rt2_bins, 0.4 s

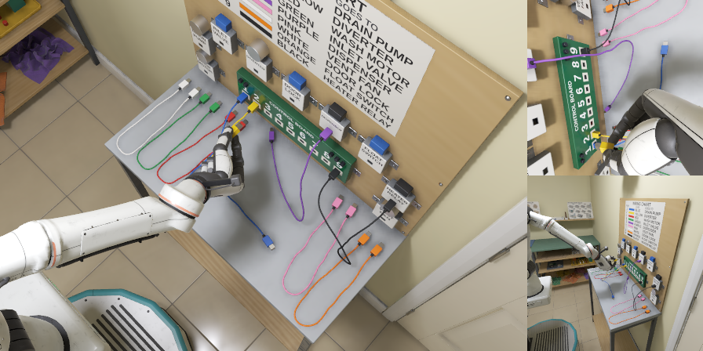R 712 1 220, 76 62 -17, 12 -39 -91, 0, tips 22 50 176, 23 80 178, 10 64 89, -15 61 79, -31 60 72. Base. Camera 362 -459 1368, 27 27 -92, 69 -72 -1

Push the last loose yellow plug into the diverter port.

0 126 148 154 180 144 143 255 128 128 128 128 128 128 128 128 128 128 128 128 128 128 128 128 128 128
